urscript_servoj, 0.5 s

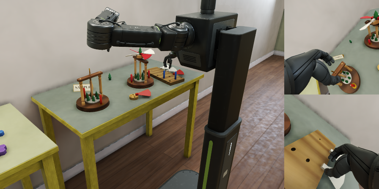R joints 81 59 -121 80 48 -24 68, 570 -396 917, 0 5 -100, 99 -17 0, 28, tips 12 19 105, 20 60 105, 6 60 106, -8 34 55, -18 33 50. L joints 106 70 -97 122 73 -67 48, 496 249 1198, 0 0 -100, -99 16 0, 40, tips 13 -13 104, 20 -65 105, 6 -66 106, -9 -34 55, -18 -33 50. Torso joints 856. Base. Camera -509 995 1521, 63 -64 -44, -72 -70 0
servoj([1.4174, 1.0271, -2.1038, 1.4020, 0.8449, -0.4226, 1.1953]) # right
rq_move(165) # right
set_thumb([0.012, 0.019, 0.105]) # right
set_index([0.020, 0.060, 0.105]) # right
set_middle([0.006, 0.060, 0.106]) # right
set_ring([-0.008, 0.034, 0.055]) # right
set_little([-0.018, 0.033, 0.050]) # right
servoj([1.8569, 1.2203, -1.6955, 2.1318, 1.2678, -1.1767, 0.8313]) # left
rq_move(127) # left
set_thumb([0.013, -0.013, 0.104]) # left
set_index([0.020, -0.065, 0.105]) # left
set_middle([0.006, -0.066, 0.106]) # left
set_ring([-0.009, -0.034, 0.055]) # left
set_little([-0.018, -0.033, 0.050]) # left
set_torso([0.856])
set_base([0.000, 0.000, 0.0000])

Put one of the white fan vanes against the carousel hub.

servoj([1.3257, 0.9889, -2.0673, 1.3278, 0.7803, -0.3705, 1.2455]) # right
rq_move(213) # right
set_thumb([0.013, 0.027, 0.105]) # right
set_index([0.020, 0.052, 0.106]) # right
set_middle([0.006, 0.051, 0.106]) # right
set_ring([-0.008, 0.033, 0.055]) # right
set_little([-0.018, 0.033, 0.051]) # right
rq_move(128) # left
set_thumb([0.013, -0.012, 0.104]) # left
set_ring([-0.009, -0.034, 0.054]) # left
set_base([0.000, 0.000, -0.0002])
